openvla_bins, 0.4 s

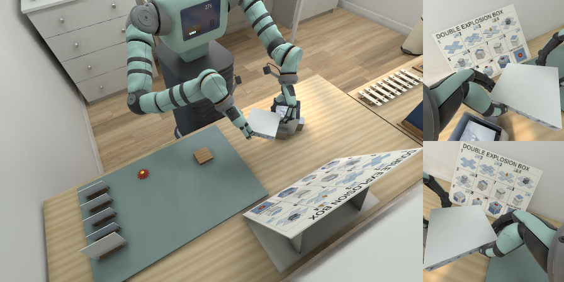R 125 -44 761, 47 36 81, 34 77 -54, 40, tips 13 13 105, 18 66 105, 3 66 105. L 237 -89 787, -35 70 63, -50 -70 51, 40, tips 13 -13 104, 18 -66 106, 3 -66 105. Base. Camera 740, -7 -59 -80

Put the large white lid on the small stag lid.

128 128 128 128 128 128 80 128 128 128 128 128 128 128 128 128 128 128 128 128 128 128 81 128 128 128 128 128 128 128 128 128 126 135 130
